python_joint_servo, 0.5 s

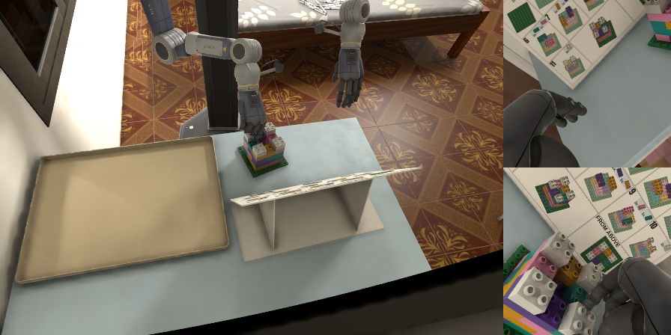R joints -38 29 -17 78 -21 -79 30, 460 121 104, 8 -18 -98, 93 36 1, 15, tips 13 25 124, 15 65 125, 7 45 63, -10 43 56, -22 42 51. L joints 106 101 -136 117 35 -11 51, 302 411 132, 0 0 -100, -100 0 0, 96, tips 15 12 123, 21 -106 124, 4 -106 125, -12 -107 122, -28 -104 102. Torso joints 610. Base. Camera 1063 82 836, -55 4 -84, 2 100 4
right.servo_j([-0.669, 0.510, -0.302, 1.354, -0.358, -1.378, 0.518])
right.gripper.move(0.015)
right.move_thumb(0.013, 0.025, 0.124)
right.move_index(0.015, 0.065, 0.125)
right.move_middle(0.007, 0.045, 0.063)
right.move_ring(-0.010, 0.043, 0.056)
right.move_little(-0.022, 0.042, 0.051)
left.servo_j([1.852, 1.764, -2.377, 2.046, 0.610, -0.186, 0.896])
left.gripper.move(0.096)
left.move_thumb(0.015, 0.012, 0.123)
left.move_index(0.021, -0.106, 0.124)
left.move_middle(0.004, -0.106, 0.125)
left.move_ring(-0.012, -0.107, 0.122)
left.move_little(-0.028, -0.104, 0.102)
torso.move(0.610)
base.move(0.000, 0.000, 0.000)

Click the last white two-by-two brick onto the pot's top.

right.servo_j([-0.668, 0.507, -0.302, 1.356, -0.354, -1.381, 0.513])
right.gripper.move(0.002)
right.move_middle(0.007, 0.044, 0.064)
right.move_ring(-0.011, 0.043, 0.056)
right.move_little(-0.021, 0.041, 0.052)
left.servo_j([1.852, 1.767, -2.376, 2.048, 0.611, -0.186, 0.896])
left.move_ring(-0.013, -0.107, 0.122)
